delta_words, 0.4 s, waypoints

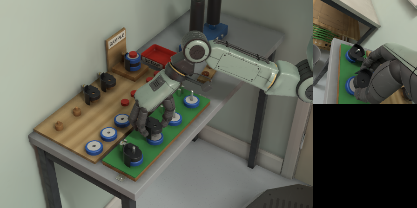R -9 995 1087, -3 100 7, -91 0 -41, 43, tips 20 25 149, 31 87 150, 8 87 150, -14 51 67. Base. Camera 1071, 0 64 77, 100 0 0

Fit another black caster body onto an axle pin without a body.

R down 23 open 2t500499500i500501500m500501500r500500500 B500500500
